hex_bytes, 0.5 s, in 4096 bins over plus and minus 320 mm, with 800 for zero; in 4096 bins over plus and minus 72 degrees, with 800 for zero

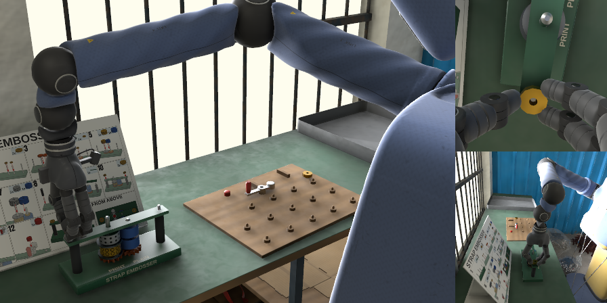R -336 626 1038, 0 100 0, 64 0 -77, 17, tips 0 -21 176, 15 19 177, -15 18 177. Camera 1581, 0 40 92, 100 0 0

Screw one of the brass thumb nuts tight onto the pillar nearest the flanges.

80C8098027F3804DDAFB2800800800800800800800800800
